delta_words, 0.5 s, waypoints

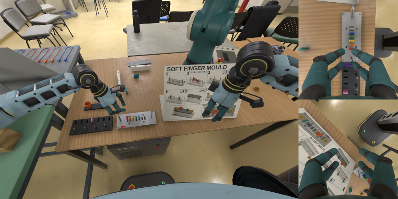R 244 379 236, 0 100 0, -59 0 -81, 48, tips 19 -32 131, 19 32 131, -19 32 131, -19 -32 131. L -142 468 307, 33 94 4, 13 0 -99, 14, tips 19 15 131, 19 -15 131, -19 -16 131, -19 16 131. Base. Camera 590, 0 79 61, 100 0 0

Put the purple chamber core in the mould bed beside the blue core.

R right 1 tipaway 0 open 1t500501500i500500500m500500500r500500500 L right 115 down 38 away 2 tipaway 0 close 1t500500500i500500500m500506499r500494498 B500500500
